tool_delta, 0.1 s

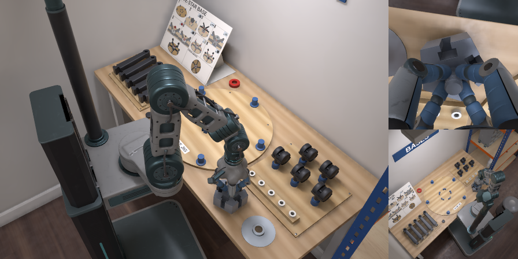R 111 1059 716, 0 100 1, 4 -1 100, 18, tips 0 -17 157, 17 0 157, 0 20 158, -19 0 157. Base. Camera 1130, -1 73 68, 100 1 0

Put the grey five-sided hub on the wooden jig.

R502519479500500496485t500530478i456500462m500453460r546500461
